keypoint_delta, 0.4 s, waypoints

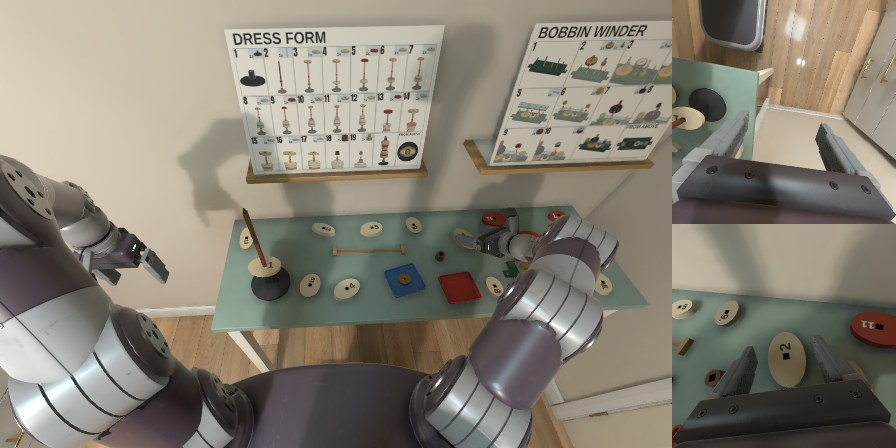R 433 733 557, -35 61 71, 90 1 44, 78. L -427 553 304, 0 100 0, -100 0 -4, 94. Base. Camera 783, 0 78 63, 100 0 0

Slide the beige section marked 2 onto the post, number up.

R492528510504501503505500500 L500500500 B500500500
